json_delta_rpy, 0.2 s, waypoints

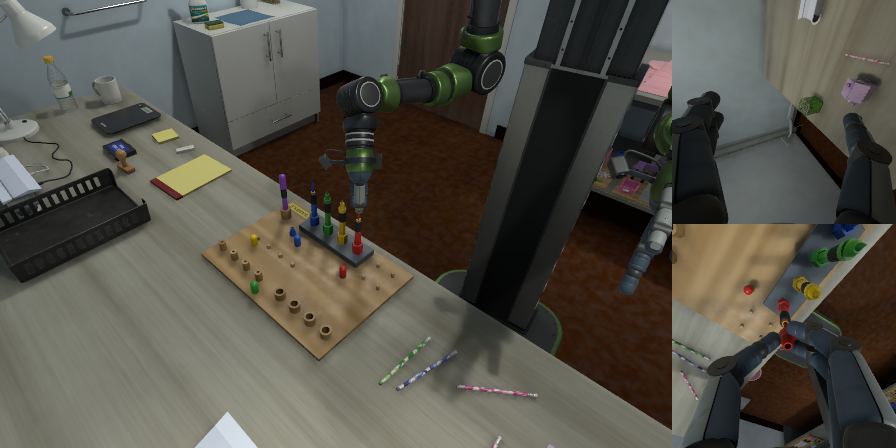R 408 -280 181, -4 -1 -100, -81 -59 4, 7, tips 0 -12 146, 12 12 147, -12 13 147. L 546 222 406, 86 0 -51, -51 0 -86, 126, tips 0 75 145, 12 -74 147, -12 -74 147. Base. Camera 1047 142 775, -60 -46 -65, -60 80 -1

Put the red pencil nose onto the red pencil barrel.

{"right": {"position": {"x": -0.1, "y": -0.3, "z": -6.6}, "grip": 0.00, "thumb": {"thumb_x": 0.0, "thumb_y": 6.9, "thumb_z": -2.4}, "index": {"index_x": 0.0, "index_y": -5.6, "index_z": -2.1}, "middle": {"middle_x": 0.0, "middle_y": -5.0, "middle_z": -1.9}}, "left": {"position": {"x": 0.0, "y": 0.0, "z": 0.1}}, "base": {"forward": 0.2, "left": 0.0, "turn_left": 0.0}}
